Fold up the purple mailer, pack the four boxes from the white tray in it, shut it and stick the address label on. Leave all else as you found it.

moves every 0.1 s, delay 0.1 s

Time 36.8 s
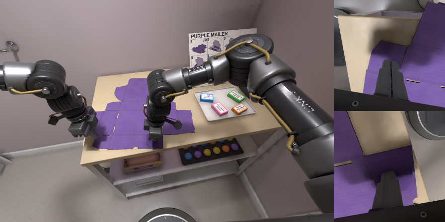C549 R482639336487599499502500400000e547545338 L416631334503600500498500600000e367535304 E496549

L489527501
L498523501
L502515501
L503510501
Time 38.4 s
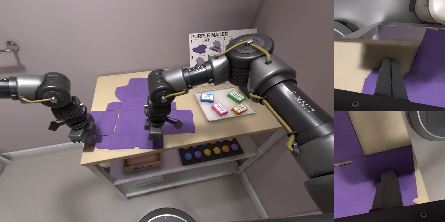C549 R483639336487599500502500400000e548545339 L413641334498600499498501600000e371541309 E496549

L508499501479500497500e525498519
L507498502479500497500
L507497502479500497500
R498506500 L507496502480500497500
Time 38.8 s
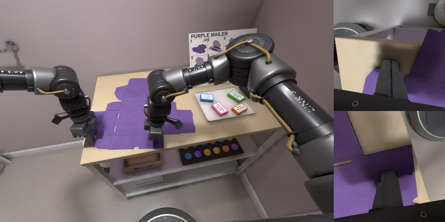C549 R483639336487599500502500400000e547545338 L413640334499596473498527596000e381541316 E496549

L507494502487500498500
L507492502
L508489502499499496500
L509486502501498494500
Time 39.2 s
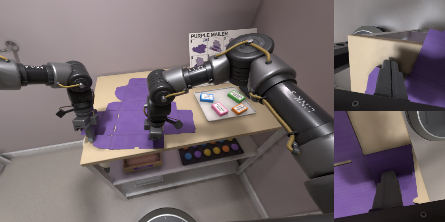C549 R483639336487599500502500400000e547545338 L414637334499591459498541591000e386541319 E496549

L513483502502496490500
L518482502505495486500
L523484501508494483500
L526488501511494482500
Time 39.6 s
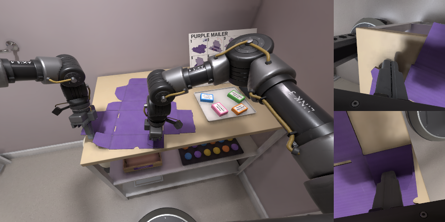C549 R483639336487599500502500400000e547545338 L417632334510592461498539592000e381538315 E496549

L528493500514495483500
L527496501515496486500
L527500501516498491500
L527503502515499497500e493504494
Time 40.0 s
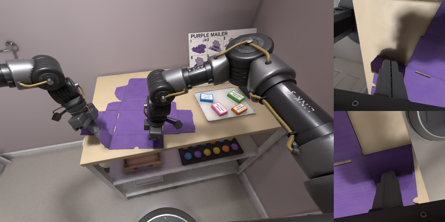C549 R482639336487599500502500400000e547545338 L427628334531593479499523597000e367541306 E496549

L527507502514500503500e504501505
L525511502513500507500e515499514
L524516501509500510500
L523519501504500512500
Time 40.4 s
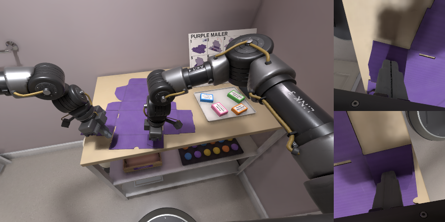C549 R482639336487599500502500400000e547545338 L438631335528596499498502600000e370542309 E496549

L517520501500500511500
L510519501499500509500
R498504500 L503513501
R498500500500500499500 L499504501500500503500
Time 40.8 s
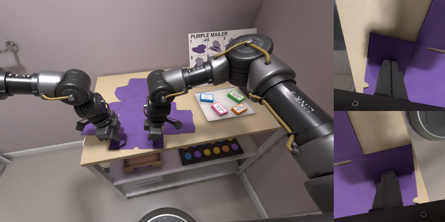C549 R482639336487599500502500400000e546545338 L444637335516599500498501600000e380544316 E496549

R501487500500500495500 L495487501500500506500
R507471502500500490500 L490470502500500510500
R518454510500500489500e492457493 L482455509500500511500
R527450518500500492500 L473450517500500508500
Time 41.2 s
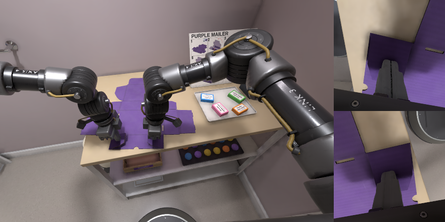C549 R484632336495600499502500400000e544537336 L442632335506600500498501600000e386536317 E496549

R535458532500500495500 L465458530500500505500e493467488
R537473542 L461473541e493479490
R538489552 L460489551
R537498557 L461499556
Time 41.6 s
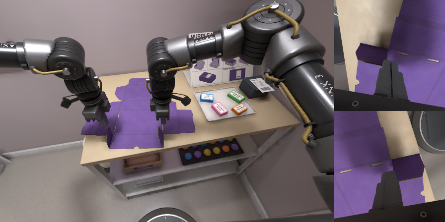C549 R497617349501600500502499400000e553527336 L429617348500600500498500600000e383527314 E496549

R535505558 L463506557
R532509558 L466510556
R526516556 L472517555
R518523553 L481524552
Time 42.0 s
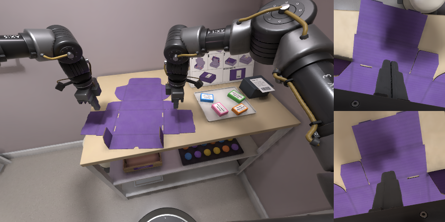C549 R509619368501600499502499400000e556529336 L416619366501600499498501600000e387529317 E496549

R510526544501500500500 L489527544
R505523535 L494524535
R501514520 L497515520
L500506508
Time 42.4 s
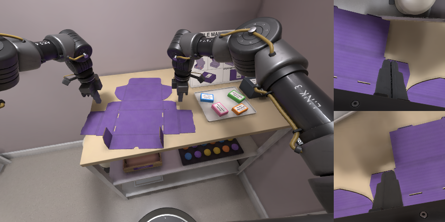C549 R514628387501600499502499400000e545540337 L410628384501600499498501600000e404541325 E496549

hold
R500500499
hold
hold
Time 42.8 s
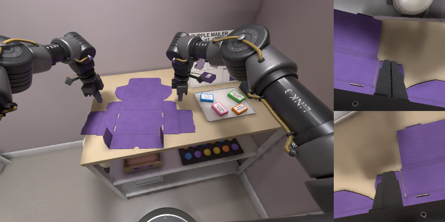C549 R514629388501600499502499400000e544541337 L410629386500600499498501600000e405541327 E496549

hold
R500500499 L500500500
hold
hold
